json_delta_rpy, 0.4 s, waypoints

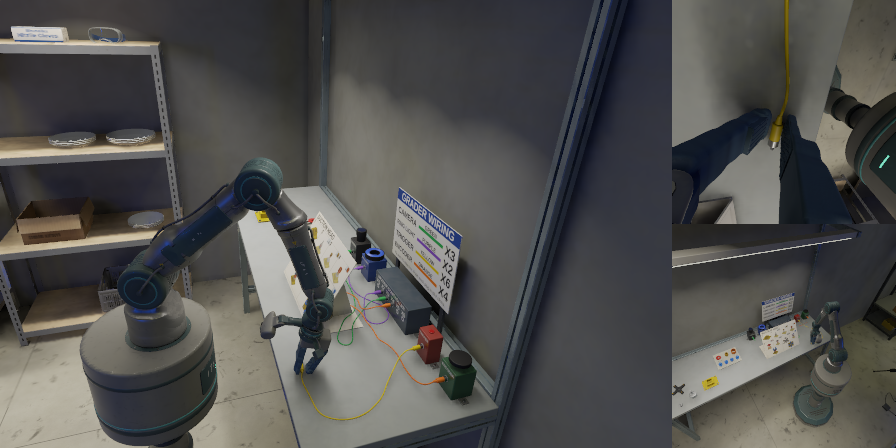R 430 0 15, -23 3 -97, -97 -9 23, 17. Base. Camera 480 -969 957, 4 90 -43, 100 -3 3

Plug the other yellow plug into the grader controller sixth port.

{"arm": {"position": {"x": 1.0, "y": 1.9, "z": -6.7}, "rotation": {"roll": -0.5, "pitch": 5.9, "yaw": 0.3}}, "base": {"forward": 0.0, "left": 0.5, "turn_left": 0.0}}
